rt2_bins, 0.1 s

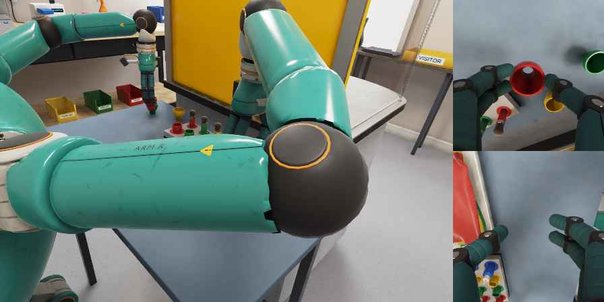R 424 -308 189, -1 0 -100, -100 2 1, 49, tips 0 -34 145, 12 33 147, -12 33 147. L 558 234 117, -1 0 -100, 60 80 -1, 36, tips 0 27 145, 12 -25 147, -12 -27 147. Base. Camera 36 -594 470, 65 57 -50, 69 -72 7

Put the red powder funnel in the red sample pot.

0 128 128 128 128 128 128 154 128 128 128 128 128 128 128 128 128 130 116 129 128 129 124 212 128 128 128 128 128 128 128 128 128 128 128 128
